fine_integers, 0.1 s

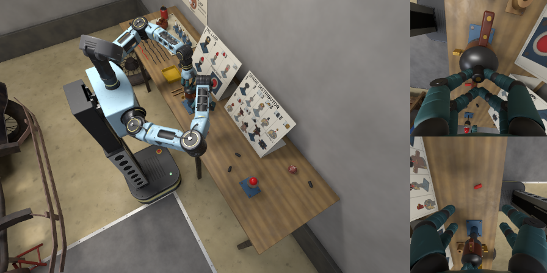R 414 -205 221, 0 1 -100, -100 0 0, 79, tips 19 -48 131, 19 47 131, -19 48 131, -19 -47 131. L 444 -13 201, 2 -21 -98, 99 16 -2, 13, tips 19 14 129, 19 -15 130, -19 -4 128, -19 5 128. Base. Camera 63 -831 1219, 24 42 -87, 87 -50 0
41444,-20529,22125,-22214,22124,68,7876,1882,-4761,13122,1857,4735,13122,-1857,4759,13117,-1857,-4745,13116,44354,-1333,20129,19249,22785,-2307,1250,1893,1396,12920,1857,-1474,12986,-1857,-429,12779,-1857,530,12784,0,0,0

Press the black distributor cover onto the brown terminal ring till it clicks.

41635,-20604,22088,-22228,22134,69,7864,1881,-4752,13124,1857,4736,13123,-1857,4726,13120,-1857,-4757,13122,44417,-1358,20120,19202,22756,-2454,784,1892,1454,12872,1857,-1477,12937,-1857,-434,12732,-1857,534,12736,-23,-15,3
